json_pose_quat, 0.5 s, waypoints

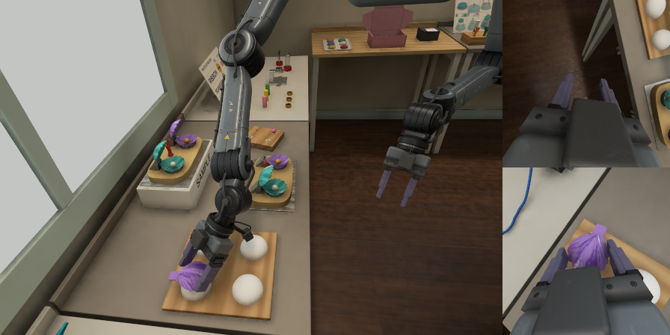R 623 -482 64, 47 -46 -75, -71 -70 -1, 76. L 399 -7 139, 51 -28 -81, -37 -92 9, 49. Base. Camera 1011 -227 690, -78 -18 -60, -16 98 -8
{"right": {"position": [0.623, -0.482, 0.064], "rotation": [0.131, 0.863, -0.362, 0.328], "gripper": 0.076}, "left": {"position": [0.399, -0.007, 0.139], "rotation": [0.099, 0.937, -0.169, 0.289], "gripper": 0.049}, "base": [0.000, 0.000, 0.000]}

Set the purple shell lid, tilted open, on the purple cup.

{"right": {"position": [0.486, -0.443, 0.148], "rotation": [0.003, 0.867, -0.412, 0.281], "gripper": 0.075}}
